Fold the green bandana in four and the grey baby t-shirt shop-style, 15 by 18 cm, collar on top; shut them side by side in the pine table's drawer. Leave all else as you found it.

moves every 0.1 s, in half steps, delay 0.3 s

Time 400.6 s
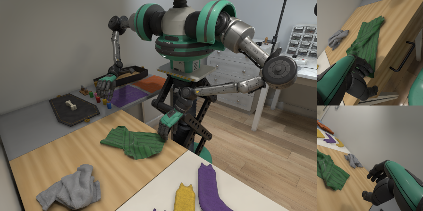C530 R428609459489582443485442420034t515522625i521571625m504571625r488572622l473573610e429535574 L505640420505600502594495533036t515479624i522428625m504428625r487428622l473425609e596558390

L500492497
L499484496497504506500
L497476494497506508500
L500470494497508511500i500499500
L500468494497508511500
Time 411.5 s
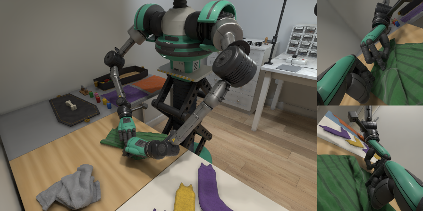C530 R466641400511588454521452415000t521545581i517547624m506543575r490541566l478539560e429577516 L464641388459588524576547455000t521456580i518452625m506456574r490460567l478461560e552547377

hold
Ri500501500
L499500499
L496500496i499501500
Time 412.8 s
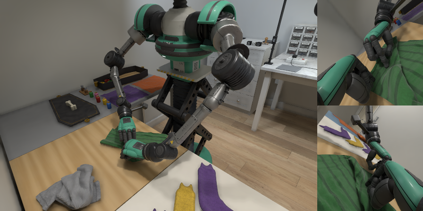C530 R466641400511588454521452415000t521544581i517548625m506543575r490541566l478539560e429577516 L462642385459588524576547455000t521456580i517454624m506456574r490460567l478461560e552550378

Ri499503501 L493500490e493504501
hold
Ri499502501 Li500501500
L499498499i499500500
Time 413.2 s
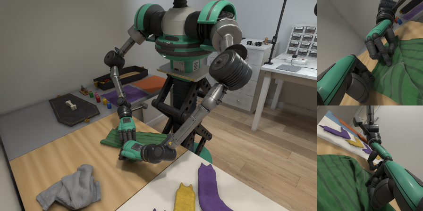C530 R466641400511588454521452415000t521544580i517548624m506543575r490541566l478539560e429577516 L461642383459588524576547455000t521456580i517452625m506456574r490460567l478461560e550550378

hold
Ri500499500 L499500499
Li499499500
hold
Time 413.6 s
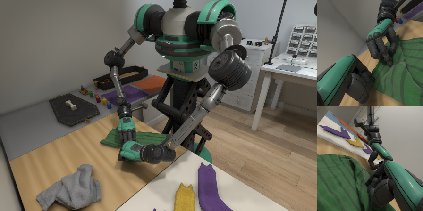C530 R466641400511588454521452415000t521544581i517550625m506543575r490541566l478539560e429577516 L460641383459588524576547455000t521456580i517453624m506456574r490460567l478461560e550550378

Ri500499500 Li499498501
R500502500
R500504500 L499500499
Li499498500
L497500497
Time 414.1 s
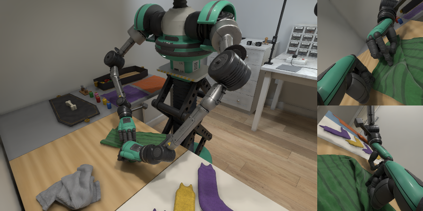C530 R466641400511588454521452415000t521544581i517549625m506543575r490541566l478539560e429577516 L460642383459588524576547455000t521456580i517453624m506456574r490460567l478461560e550550378

Ri500498499 L497500497
L496500496i500503499
L496500496
Ri500497499 L494498494
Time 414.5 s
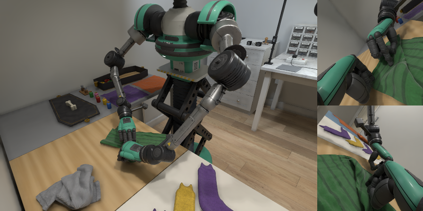C530 R466641400511588454521452415000t521544581i517549625m506543575r490541566l478539560e429577516 L460642383459588524576547455000t521456580i517451624m506456574r490460567l478461560e549550378

Ri501496499 L496498493i500502500
L494500492
Ri500497499 L494500492i500500501
L491500492i500498501
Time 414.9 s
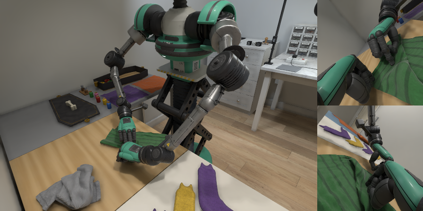C530 R466641400511588454521452415000t521544581i517549625m506543575r490541566l478539560e429577516 L459642382459588524576547455000t521456580i517453624m506456574r490460567l478461560e548551379

L493500490
L490500490e493510504
L491500489e494512506
L491500489e492510506
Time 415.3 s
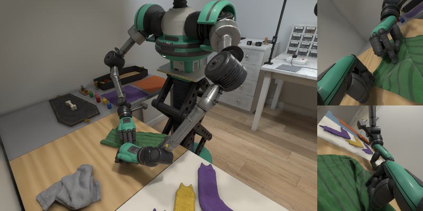C530 R466641400511588454521452415000t521544581i517548625m506543575r490541566l478539560e429577516 L458641380459588524576547455000t521456580i517453624m506456574r490460567l478461560e547551379

L490500487e489508506
L490500487
R499504501 L489500486
L490498484
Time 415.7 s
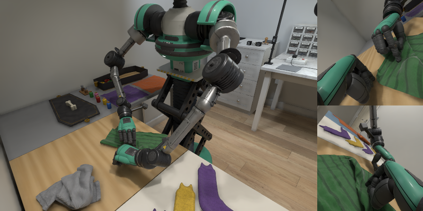C530 R466641400511588454521452415000t521544581i517548625m506543575r490541566l478539560e429577516 L456641378459588524576547455000t521456580i517452625m506456574r490460567l478461560e545553380

L489500486
hold
hold
hold
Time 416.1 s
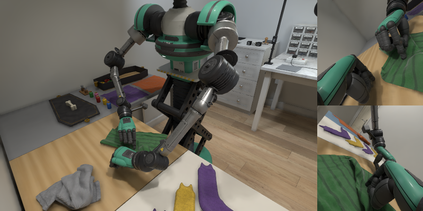C530 R466641400512588454521452415000t521544581i517548625m506543575r490541566l478539560e429577516 L454641375459588524576547455000t521456580i517452625m506456574r490460567l478461560e542554381

L501490501
L506482506
L509480511
L514486517
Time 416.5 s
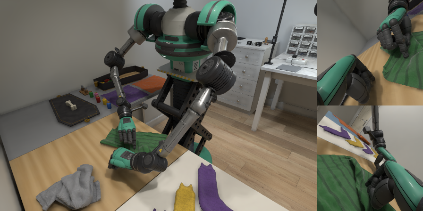C530 R466641400512588454521452415000t521544581i517548625m506543575r490541566l478539560e429577516 L453642374459588524576547455000t521456580i517452625m506456574r490460567l478461560e541555382

L519492524
L524496530
L527498530
L526498525
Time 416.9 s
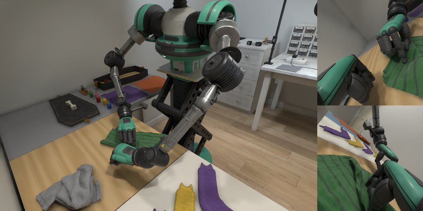C530 R466641400512588454521452415000t521544581i517548625m506543575r490541566l478539560e429577516 L456638377459588524576547455000t521456580i517452625m506456574r490460567l478461560e545551379

L517502517
L507504510
L503508506
L503510503
